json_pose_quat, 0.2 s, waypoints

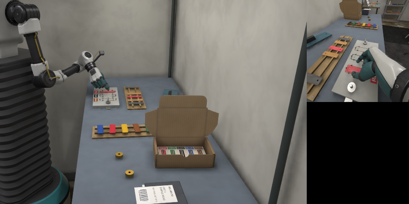R 317 -449 46, 33 -49 -81, -81 -59 3, 21, tips 15 21 125, 15 70 125, 6 44 67, -10 41 60, -22 41 54. Base. Camera -1078 -1493 652, 82 43 -37, 48 -88 3
{"arm": {"position": [0.317, -0.449, 0.046], "rotation": [0.152, 0.848, -0.429, 0.270], "gripper": 0.021, "thumb": [0.015, 0.021, 0.125], "index": [0.015, 0.070, 0.125], "middle": [0.006, 0.044, 0.067], "ring": [-0.010, 0.041, 0.060], "little": [-0.022, 0.041, 0.054]}, "base": [0.000, 0.000, 0.000]}

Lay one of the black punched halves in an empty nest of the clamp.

{"arm": {"position": [0.306, -0.494, 0.052], "rotation": [0.148, 0.849, -0.434, 0.261], "thumb": [0.014, 0.021, 0.125], "index": [0.015, 0.072, 0.125], "middle": [0.006, 0.044, 0.071], "ring": [-0.010, 0.041, 0.062], "little": [-0.022, 0.041, 0.056]}}
